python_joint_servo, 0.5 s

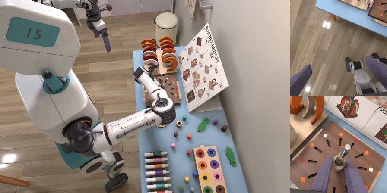R joints 93 15 -114 97 -123 66 -86, 546 -37 83, 50 0 -87, 0 -100 0, 29. L joints 117 64 -94 117 -70 102 -125, 371 280 298, 0 0 -100, 1 -100 0, 128. Torso joints 391. Base. Camera 136 -567 1138, 24 43 -87, 82 -56 -6
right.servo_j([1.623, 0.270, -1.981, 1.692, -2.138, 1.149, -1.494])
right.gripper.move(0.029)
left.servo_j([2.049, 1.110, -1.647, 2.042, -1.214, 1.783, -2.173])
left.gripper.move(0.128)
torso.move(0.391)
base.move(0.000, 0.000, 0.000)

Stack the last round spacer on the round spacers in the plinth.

right.servo_j([1.631, 0.273, -1.977, 1.698, -2.130, 1.155, -1.497])
right.gripper.move(0.047)
